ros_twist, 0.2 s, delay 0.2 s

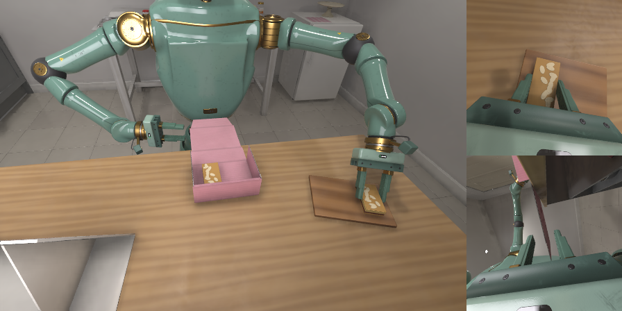R 319 -124 -2, 21 98 -1, 0 -1 -100, 40. L 705 361 27, 59 -21 -78, -33 -94 1, 47. Base. Camera 996 -90 491, -72 17 -67, 19 98 5

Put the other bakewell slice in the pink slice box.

right_twist: {linear: {x: 0.000, y: 0.000, z: 0.000}, angular: {x: 0.00, y: 0.00, z: 0.00}}
right_gripper: {position: 0.040}
left_twist: {linear: {x: -0.003, y: 0.002, z: 0.118}, angular: {x: 0.00, y: 0.00, z: 0.00}}
left_gripper: {position: 0.042}
cmd_vel: {linear: {x: 0.000, y: 0.000}, angular: {z: 0.00}}
